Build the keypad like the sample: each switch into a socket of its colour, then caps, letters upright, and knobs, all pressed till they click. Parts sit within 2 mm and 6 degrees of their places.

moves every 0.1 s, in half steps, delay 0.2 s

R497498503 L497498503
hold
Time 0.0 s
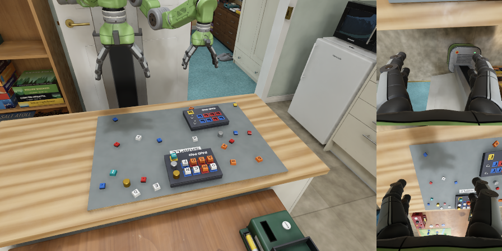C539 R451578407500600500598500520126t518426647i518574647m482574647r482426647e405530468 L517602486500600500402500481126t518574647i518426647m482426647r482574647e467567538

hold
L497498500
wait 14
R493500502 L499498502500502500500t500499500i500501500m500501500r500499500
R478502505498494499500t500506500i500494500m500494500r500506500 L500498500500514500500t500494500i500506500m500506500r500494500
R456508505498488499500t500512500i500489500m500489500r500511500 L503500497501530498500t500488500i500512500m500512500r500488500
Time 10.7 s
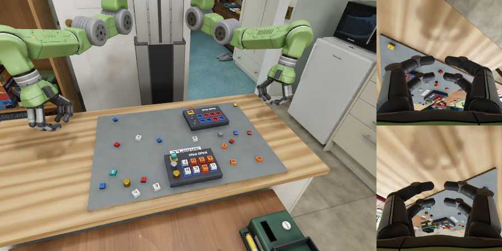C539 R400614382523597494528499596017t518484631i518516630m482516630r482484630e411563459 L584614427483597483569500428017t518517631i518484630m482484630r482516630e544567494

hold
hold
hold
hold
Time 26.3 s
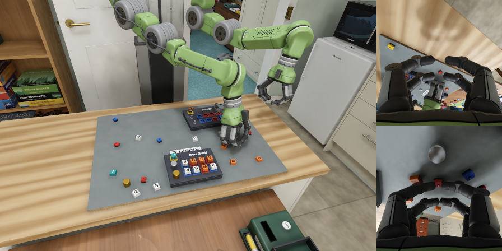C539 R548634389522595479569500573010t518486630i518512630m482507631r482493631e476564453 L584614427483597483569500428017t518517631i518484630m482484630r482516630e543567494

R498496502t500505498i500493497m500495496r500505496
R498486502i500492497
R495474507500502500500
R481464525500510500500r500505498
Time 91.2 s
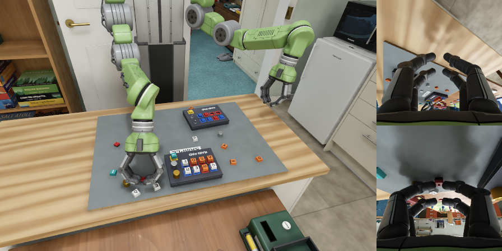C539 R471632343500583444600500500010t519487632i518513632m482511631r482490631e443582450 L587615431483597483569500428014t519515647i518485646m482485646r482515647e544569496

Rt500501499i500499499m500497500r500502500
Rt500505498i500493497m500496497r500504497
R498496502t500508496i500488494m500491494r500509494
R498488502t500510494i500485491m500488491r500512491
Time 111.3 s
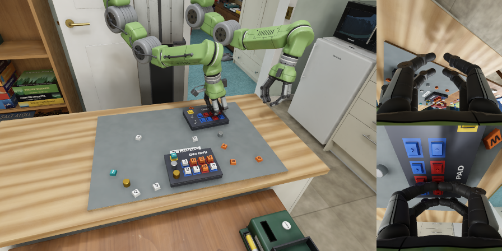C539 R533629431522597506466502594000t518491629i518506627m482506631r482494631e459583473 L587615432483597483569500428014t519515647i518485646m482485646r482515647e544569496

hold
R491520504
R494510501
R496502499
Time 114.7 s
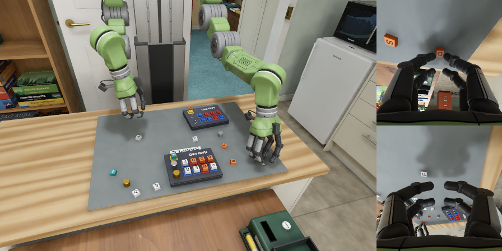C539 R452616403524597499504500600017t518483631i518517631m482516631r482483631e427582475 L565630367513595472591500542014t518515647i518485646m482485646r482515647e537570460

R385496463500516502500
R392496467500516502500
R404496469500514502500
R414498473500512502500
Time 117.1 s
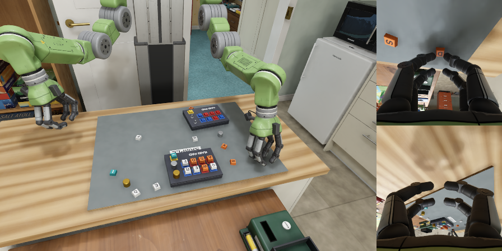C539 R403615386523597494527500596017t518483631i518517631m482516631r482483631e412576461 L565630367513595472591500541014t519515647i518485646m482485646r482515647e537570460

Lt500500499i500501500m500504500r500495500
L500500502i500499500m500504500r500495500
Lt500501500m500504501r500495500
Lm500504500r500496500
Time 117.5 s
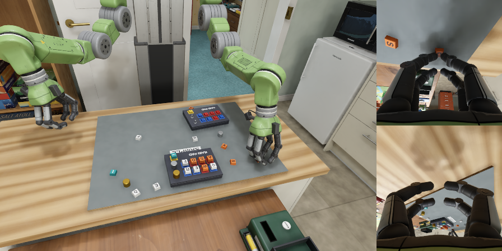C539 R403615386523597494527500596017t518483631i518517631m482516631r482483631e412576461 L565630368513595472592500540005t519510647i518489647m482490646r482509647e537571460

Li500501500m500501500r500498499
Lt500495498i500508497m500507496r500492496
L502496502i500509497m500508496r500491496
L502488502t500494497i500509497m500509496r500490496
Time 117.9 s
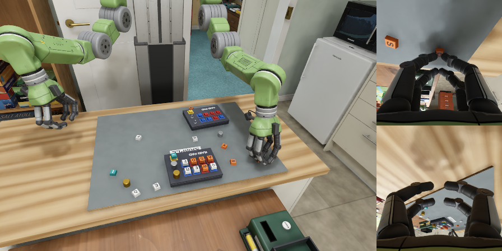C539 R403615386523597494527500596017t518483631i518517631m482516631r482483631e412576461 L565630368512595472592500540005t518510647i518490646m482492647r482505647e537571460

L497476507t500494498i500508497m500510496r500489496
L483466525500502500500i500509496r500489495
L464460550
L446462577500504500500t500493496i500511495m500513494r500488493
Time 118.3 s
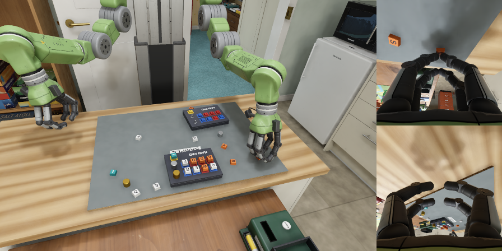C539 R403615386523597494527499596017t518483631i518517631m482516631r482483631e412576461 L563625370512595472592500540001t518509646i518492646m482493646r482504647e536571463

L433468595500504500500t500491496i500513494m500515493r500485493
Re501502496 L424474606500504500500t500490495i500515493m500517492r500484492e462528590
L422480607502504500500t500489495i500516492m500518491r500483491
L425486604502504500500t500488494i500517491m500519490r500482490
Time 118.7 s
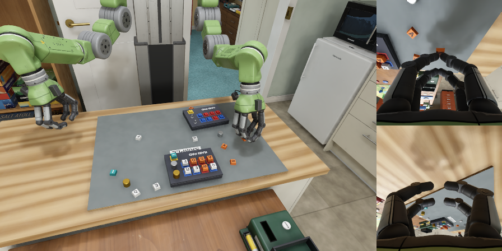C539 R403615386524597494527499596017t518483631i518517631m482516631r482483631e412576460 L550618388512595470593500537001t518509646i518492646m482493646r482504646e529579480

L428492598502504500500t500487494i500518491m500520490r500480489
L436494589502504500500t500486493i500520490m500521489r500479488
Re502494502 L442498580i500521489m500522488r500478487e490508539
L450502570502504502500
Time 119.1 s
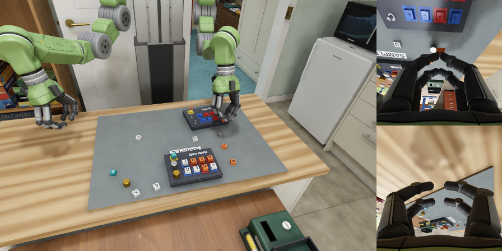C539 R403615386524597494527499596017t518483631i518517631m482516631r482483631e412576460 L534616409512595470594499534001t518509646i518492646m482493646r482504646e523583500

L458506559
L471510545502502500500
L480512531
L491514517t500490495i500514493m500515492r500485492
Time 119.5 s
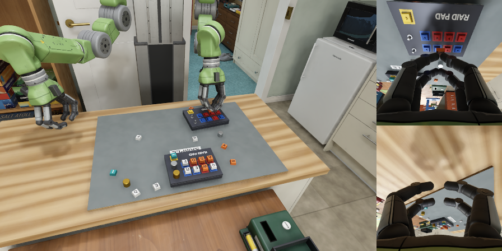C539 R403615386524597494527499596017t518483631i518517631m482516631r482483631e412575460 L525617421511595470595500533001t518509646i518492646m482493646r482504646e521586511

L497512506t500494497i500508496m500510495r500490495
hold
L502502502
L502500502r500490495
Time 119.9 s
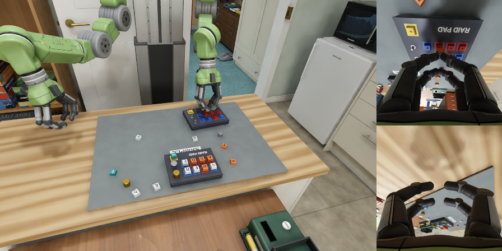C539 R403615386523597494527499596017t518483631i518517631m482516631r482483631e412575460 L524619423510595471595500532001t518509646i518492646m482493646r482504646e521587513

hold
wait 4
L500504502498500500500
L498508502496500499500
L498508502496500499500
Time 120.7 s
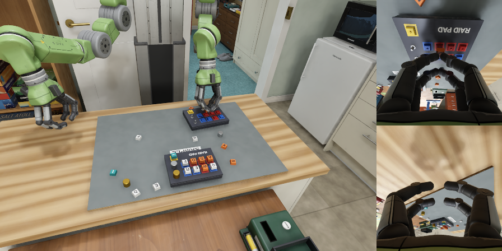C539 R403615386523597494527499596017t518483631i518517631m482516631r482483631e412575460 L524619423510595471595500533001t518509646i518492646m482493646r482504646e521587514

L500506502
L502508502
L502506502
hold
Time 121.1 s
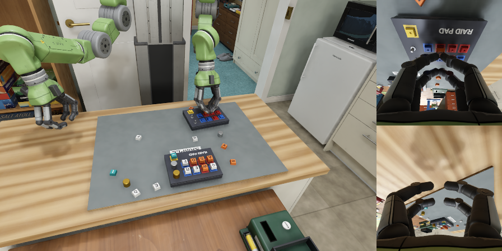C539 R403615386523597494527500596017t518483631i518517631m482516631r482483631e412575460 L523621423511595469595500532001t518509646i518492646m482493646r482504646e521588515

L500500502
hold
L502500502
hold
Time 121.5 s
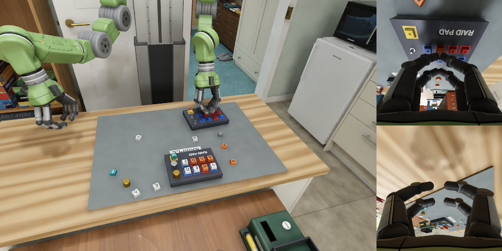C539 R403615386523597494527500596017t518483631i518517631m482516631r482483631e412575460 L523622423511594469595500532001t518509646i518492646m482493646r482504646e521588515

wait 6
L503508505t500492497i500512495m500514494r500487494
L503514507t500491496i500513494m500514493r500486493
L502522509t500489495i500516492m500518491r500483491
L502530511t500487493i500520490m500521489r500479488
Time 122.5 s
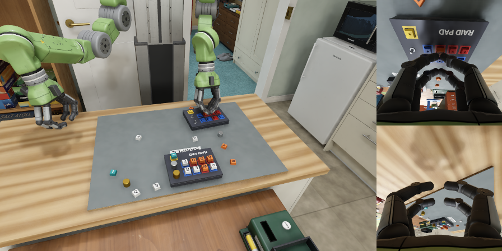C539 R403615386524597494527500596017t518483631i518517631m482516631r482483631e412575460 L523622423511594469595500532001t518509646i518492646m482493646r482504646e521588516

L502532513t501485493i500523488m500524487r500477486
L501536515t501483492i500526486m500526485r500474484
Lt501481490i500529483m500529482r500471481
L502534513t501480489i500530482m500530481r500470480
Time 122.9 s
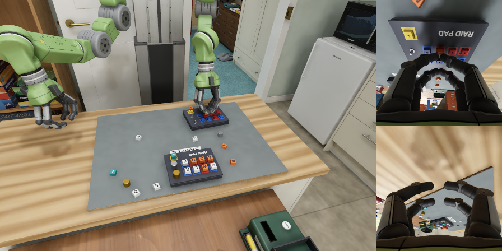C539 R403615386524597494527500596017t518483631i518517631m482516631r482483631e412575460 L523623423511594468595500532001t518508645i518491646m482494646r482504646e522589516

L502526509
L501514504
L502506502
L502500500
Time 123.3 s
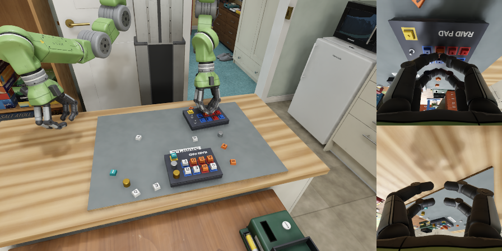C539 R403615386524597494527500596017t518483631i518517631m482516631r482483631e412575460 L523623423511594468595500532001t518508645i518491646m482494646r482504646e521589516

L502498500
hold
hold
Lt500486493i500522488m500522488r500478487
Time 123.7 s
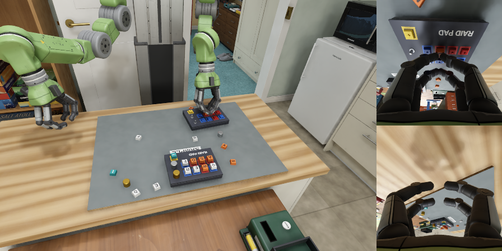C539 R403615386523597494527499596017t518483631i518517631m482516631r482483631e412575460 L523623423511595470595500532001t518508645i518491646m482494646r482504646e521588515

Lt500492497i500514494m500514494r500486493
hold
hold
Rt500494506i500506506m500507506r500494506
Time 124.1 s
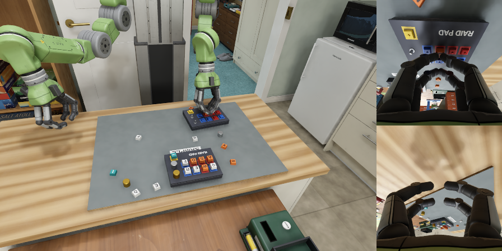C539 R403615386524597494527499596017t518483631i518517631m482516631r482483631e412575460 L523622423511595469595500532001t518508646i518491646m482493646r482504646e521588515

Rt500476515i500524515m500524515r500476515
Rt500458517i500544517m500544517r500456517
Rt500453509i500549509m500549509r500451509
Rt500469501
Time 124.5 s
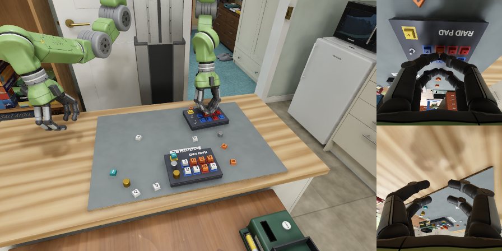C539 R403615386524597494527499596063t518460646i518539646m482539646r482461646e412575460 L523622423511595469595500532001t518508646i518491646m482493646r482504646e521588515

Rt500483497i500517497m500517497r500483497
Lr500487493
Lm500513493r500488493
Ri500501500m500501500r500499500
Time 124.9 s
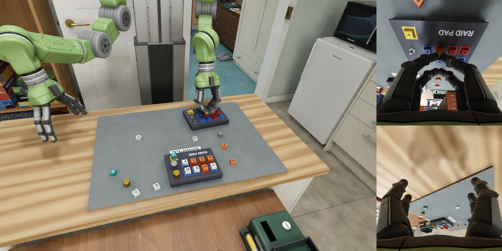C539 R403615386524597494527499596126t518427647i518573647m482573647r482427646e412575460 L523622423511595469595500532001t518508646i518491646m482493646r482504646e521588515

Rt500505500i500497500m500497500r500504500 Lt500491496i500515493m500514492r500486492
Rt500513500i500491500m500491500r500510500 Lt500494497i500510495m500509495r500491495
Rt500513500i500488500m500488500r500513500 Lt500501500i500501499m500499499r500502499
Rt500510500i500488500m500489500r500512500 Lt500506501i500494501m500492501r500510501
Rt500506500i500488500m500488500r500512500 Lt500507501i500493501m500491501r500510501
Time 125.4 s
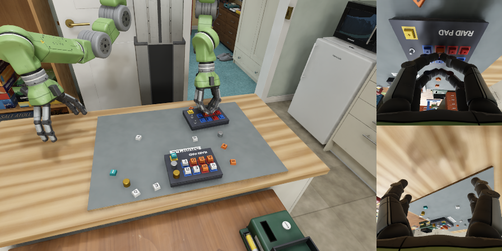C539 R403615386524597494527499596116t518435647i518567647m482567647r482434647e412575460 L523622423511595469595500532001t518508646i518491646m482493645r482505646e521588515

Rt500504500i500488500m500488500r500512500 Lt500507501m500493501
Rt500504500i500488500m500488500r500512500 Lt500503500i500497500
Rt500505500i500488500m500488500r500512500
Rt500507500i500488500m500488500r500512500 Lt500499500
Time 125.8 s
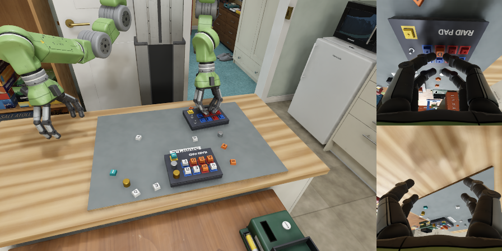C539 R403615386523597494527499596093t518444647i518553647m482553647r482448646e412575460 L523622423511595469595500533014t518515647i518485647m482485646r482514646e521588515

Rt500509500i500488500m500488500r500512500
Rt500509500i500488500m500488500r500512500
Rt500509500i500488500m500488500r500512500
Rt500509500i500488500m500488500r500512500
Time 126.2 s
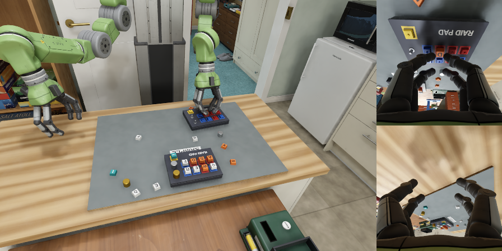C539 R403615386523597494527500596070t518453647i518538647m482539647r482463646e412575460 L523622423511594469595500532014t518515647i518485646m482485646r482515647e521588515

Rt500511500i500488500m500488500r500512500
Rt500512500i500488500m500488500r500512500
Rt500512500i500489500m500489500r500510500
Rt500512500i500495500m500494500r500505500
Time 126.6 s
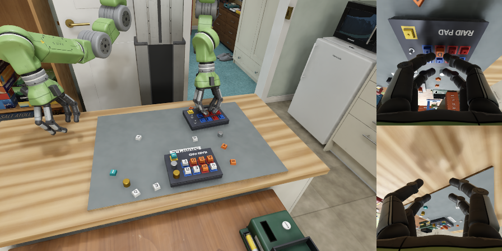C539 R403615386523597494527499596044t518465647i518524647m482524647r482477647e412575460 L523622423511595469595500532014t518515647i518485646m482485646r482515647e521588515

Rt500512500i500496500m500496500r500504500
Rt500504499i500494498m500494498r500506498
Rt500514494i500476489m500476489r500524489
Rt500504500i500499500m500499500r500500501
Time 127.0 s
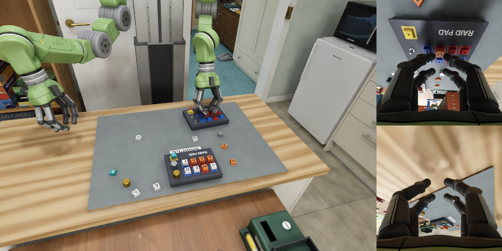C539 R403615386523597494527499596021t518480647i518516647m482516647r482484647e412575460 L523622423511595469595500532014t518515647i518485646m482485646r482515647e521588515

Rt500508498i500492497m500491497r500508497
Rt500515494i500483491m500479489r500521489
Rt500498502i500508503m500507502r500493502
L502496502
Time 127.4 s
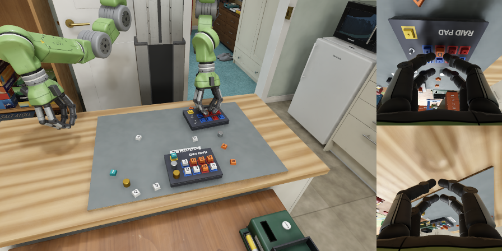C539 R403615386523597494527499596001t518489644i518505643m482506644r482493644e412575460 L523622423511595469595500532014t518515647i518485646m482485646r482515647e521588515

Rm500510503r500490503 L502486498
L504476489
Rm500502501r500498501 L512478462502506500500
L522484431504512501500
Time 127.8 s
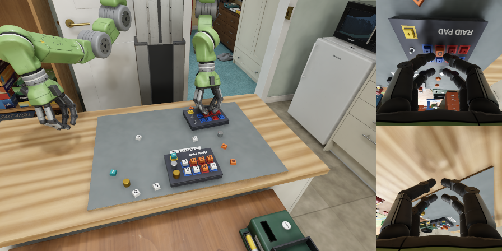C539 R403615386523597494527500596012t518485647i518513646m482514646r482486646e412575460 L524621422511594469595500532014t518515647i518485646m482485646r482515647e521588513

L529492404506516503500
L534500388506518503500
L537504385506518501500
L536506389504518501500
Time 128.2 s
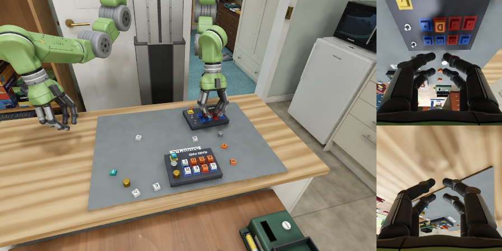C539 R403615386523597494528500596014t518485647i518514646m482515647r482485647e412575460 L528618406507596472597500524014t518515647i518485646m482485646r482515647e523584493

L533508394504518501500
L531512402504516501500
L527516412502514500500
L523518423502514500500
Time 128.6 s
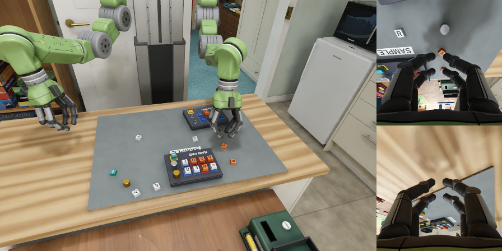C539 R403615386523597494527500596014t518485647i518514646m482515647r482485647e412575461 L535620382503597477599500511014t518515647i518485646m482485646r482515647e527575469

L520520439502510500500
L515522452500508500500
L510524471
L504524489498502500500
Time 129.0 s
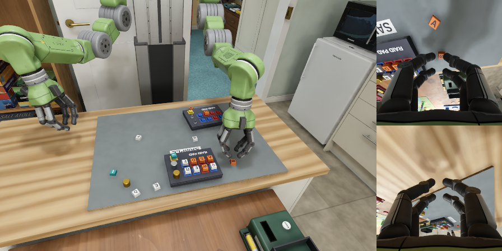C539 R403615386523597494527500596014t518485647i518514646m482515647r482485647e412575461 L540626365500598480600500501014t518515647i518485646m482485646r482515647e530565455

L500520500
L500512502
L500504502
hold
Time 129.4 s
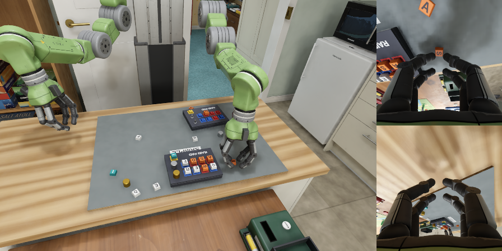C539 R403615386523597494527500596014t518485647i518514646m482515647r482485647e412575461 L541630363500598480600500500014t518515647i518485646m482485646r482515647e531564453

hold
L502498502
hold
hold
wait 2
